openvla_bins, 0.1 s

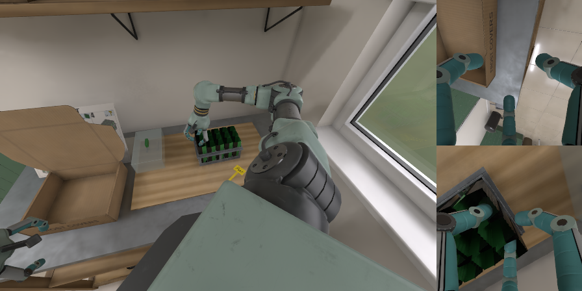R -105 -30 753, -23 70 68, -69 -61 40, 39, tips 0 -33 146, 14 9 142, -28 18 146. L -473 257 400, -16 42 89, 72 67 -19, 75, tips 0 46 147, 39 -23 147, -39 -23 147. Base. Head -57 48. Camera 687, 0 -67 -74

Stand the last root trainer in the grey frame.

131 120 118 130 131 124 88 128 126 128 132 130 129 125 129 128 128 128 128 128 128 128 135 128 128 128 128 128 128 128 128 128 128 128 128 128 128
